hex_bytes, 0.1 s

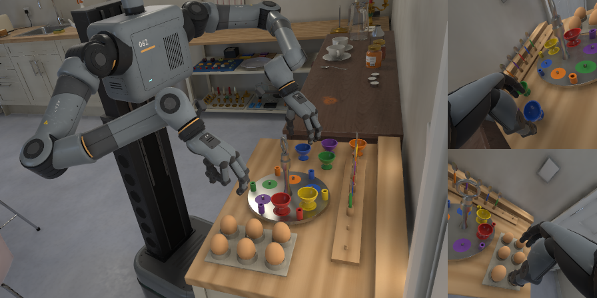R -64 488 689, 0 100 0, 82 0 -58, 67, tips 16 5 123, 27 88 124, 6 89 125, -13 40 66. L 169 568 1011, 0 100 0, -63 0 78, 70, tips 17 -3 124, 27 -90 125, 6 -90 125, -13 -40 67. Base. Camera 655, -7 50 86, 99 14 0

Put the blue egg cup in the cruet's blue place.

8008008008008008004DA8008008008008008008008008008008008008197F684D800800800443800800800800800800800800800800800800800800800
